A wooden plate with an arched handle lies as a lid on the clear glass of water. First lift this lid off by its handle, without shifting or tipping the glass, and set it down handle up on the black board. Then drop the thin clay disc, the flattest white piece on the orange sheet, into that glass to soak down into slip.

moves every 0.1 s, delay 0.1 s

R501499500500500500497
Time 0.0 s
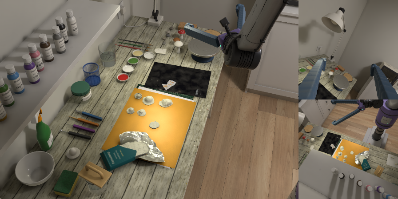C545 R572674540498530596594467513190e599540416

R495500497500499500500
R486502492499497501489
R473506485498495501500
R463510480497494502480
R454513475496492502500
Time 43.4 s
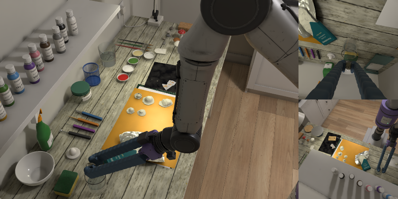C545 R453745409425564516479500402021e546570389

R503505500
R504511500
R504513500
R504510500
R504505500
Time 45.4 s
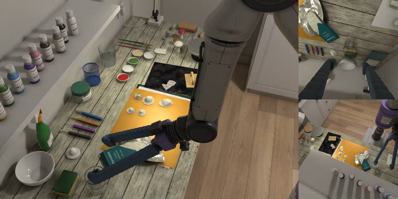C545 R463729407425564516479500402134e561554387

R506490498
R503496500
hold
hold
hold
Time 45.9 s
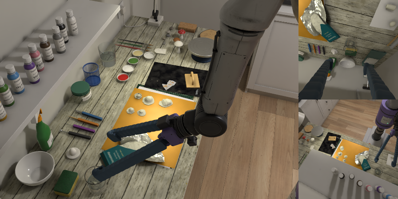C545 R467724407425564516479500402133e567550386

hold
hold
hold
hold
hold
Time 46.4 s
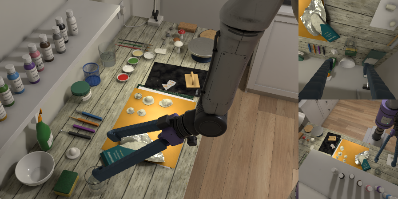C545 R467724407425564516479500402133e567550386

hold
hold
hold
hold
hold
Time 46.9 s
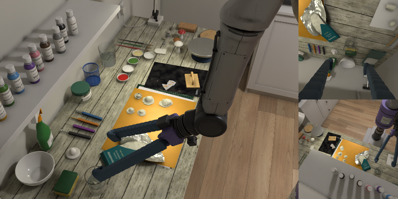C545 R467724407425564516479500402133e567550386

done
